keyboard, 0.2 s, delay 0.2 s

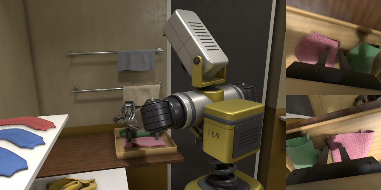R 66 546 1192, -3 100 -1, 17 0 -99, 33. L -103 546 1166, -5 100 -1, -17 0 99, 33. Base. Camera 571, -1 23 97, 100 3 0

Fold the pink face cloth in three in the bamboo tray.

R> f1 L> f2
